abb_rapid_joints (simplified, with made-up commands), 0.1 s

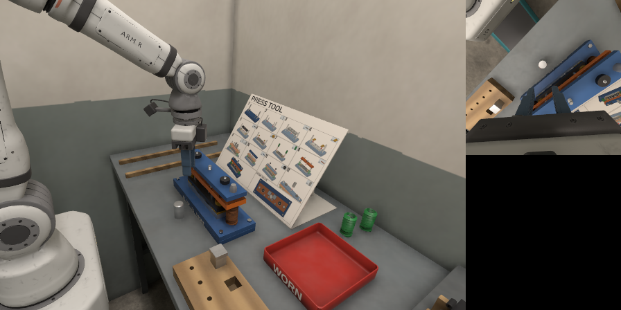R joints -4 -2 126 0 56 40, 410 24 164, 1 0 -100, 59 81 1, 33. Torso joints 410. Base. Camera 187 -529 490, 48 76 -44, 85 -52 4
MoveAbsJ [-3.8,-2.4,126.1,0.1,55.7,39.8], v10, fine, tool0;
g_MoveTo 33.5;
Set_torso [409.7];
Set_base [0.0,0.0,0.0];

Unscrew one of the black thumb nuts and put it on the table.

MoveAbsJ [0.2,0.4,119.8,0.0,59.6,45.1], v300, fine, tool0;
Set_base [0.1,0.0,0.0];
